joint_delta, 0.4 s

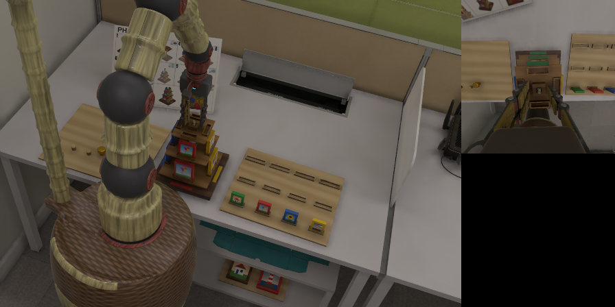R joints -16 3 40 101 0 36 -2, 485 134 257, -1 -1 -100, 31 -95 0, 41. Torso joints 311. Base. Camera -556 -586 1454, 60 33 -73, 56 -82 9

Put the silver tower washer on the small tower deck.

R420455478525501544580504
